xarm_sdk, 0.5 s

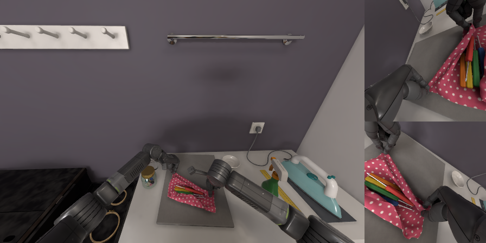R 469 -112 254, -20 4 -98, 96 -19 -21, 0, tips 12 40 125, 20 53 126, 6 44 67, -10 41 59, -22 40 53. L 598 75 239, 0 0 -100, -59 81 0, 0, tips 11 -43 124, 17 -50 125, 6 -45 63, -10 -43 56, -22 -42 51. Base. Camera 94 3 821, 89 4 -45, 4 -100 0
right.set_servo_cartesian([468.7, -111.6, 254.3, -168.1, 0.2, 79.1])
right.set_gripper_position(0)
right.move_thumb(11.6, 40.2, 125.1)
right.move_index(19.6, 52.8, 126.3)
right.move_middle(6.3, 44.3, 66.6)
right.move_ring(-9.8, 41.1, 58.7)
right.move_little(-21.7, 40.2, 53.1)
left.set_servo_cartesian([597.7, 75.4, 239.1, -179.9, -0.1, -144.0])
left.set_gripper_position(0)
left.move_thumb(11.1, -43.2, 124.4)
left.move_index(17.0, -50.4, 125.4)
left.move_middle(6.4, -44.8, 63.1)
left.move_ring(-10.0, -42.9, 56.0)
left.move_little(-22.0, -41.8, 50.9)
base.move(0.0, 0.0, 0.0)

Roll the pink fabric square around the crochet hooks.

right.set_servo_cartesian([468.8, -111.7, 254.2, -168.1, 0.2, 79.1])
right.set_gripper_position(150)
right.move_thumb(15.4, 24.5, 124.0)
right.move_index(14.5, 70.3, 125.3)
right.move_middle(6.3, 43.3, 74.6)
right.move_ring(-9.9, 40.5, 66.0)
right.move_little(-21.6, 39.3, 59.3)
left.set_servo_cartesian([597.9, 76.2, 237.9, -180.0, 0.0, -144.0])
left.move_thumb(16.4, -58.6, 119.0)
left.move_index(19.8, -35.3, 119.2)
left.move_middle(6.5, -44.9, 63.0)
left.move_ring(-10.0, -43.1, 55.9)
left.move_little(-21.3, -41.0, 51.4)
base.move(0.1, 0.0, 0.0)
